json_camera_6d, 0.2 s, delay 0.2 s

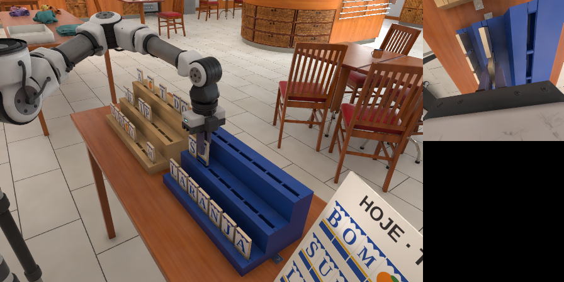R -23 22 821, -3 85 52, 82 -28 50, 7. Base. Camera 592, 2 -85 -52
{"arm": {"position": [-0.023, 0.022, 0.821], "rotation": [-0.575, -0.446, 0.686, 0.818, -0.278, 0.504], "gripper": 0.007}, "base": [0.000, 0.000, 0.000]}

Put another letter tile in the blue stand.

{"arm": {"position": [-0.023, 0.040, 0.831], "rotation": [-0.574, -0.444, 0.688, 0.818, -0.280, 0.502], "gripper": 0.000}, "base": [0.000, 0.000, 0.000]}
